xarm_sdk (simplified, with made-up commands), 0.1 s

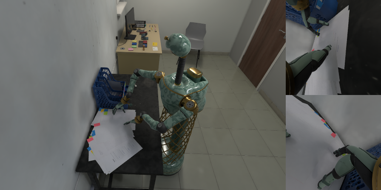R 408 -295 31, 4 8 -100, 98 -21 3, 81, tips 13 -11 103, 18 89 104, 4 90 106. L 368 -81 21, 18 26 -95, -50 86 14, 24, tips 46 -87 62, 22 -118 85, 3 -129 85. Camera 696 653 1102, -37 -66 -66, -88 47 2
right.set_servo_cartesian([407.6, -294.8, 30.8, 178.6, -5.0, 78.2])
right.set_gripper_position(850)
right.move_thumb(12.9, -10.7, 103.2)
right.move_index(17.9, 89.3, 104.2)
right.move_middle(3.5, 89.6, 105.6)
left.set_servo_cartesian([367.5, -81.1, 20.8, 171.4, 16.7, -152.3])
left.set_gripper_position(249)
left.move_thumb(46.3, -87.1, 62.0)
left.move_index(22.1, -118.0, 84.7)
left.move_middle(3.4, -128.6, 85.5)

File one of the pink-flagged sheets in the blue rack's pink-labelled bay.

right.set_servo_cartesian([407.4, -294.3, 25.4, 178.6, -5.0, 78.3])
right.set_gripper_position(847)
right.move_thumb(12.9, -10.4, 103.9)
right.move_index(17.8, 89.0, 104.9)
right.move_middle(3.5, 89.7, 105.6)
left.set_servo_cartesian([368.0, -81.4, 19.4, 171.4, 16.7, -152.3])
left.set_gripper_position(250)
left.move_index(22.9, -120.1, 81.5)
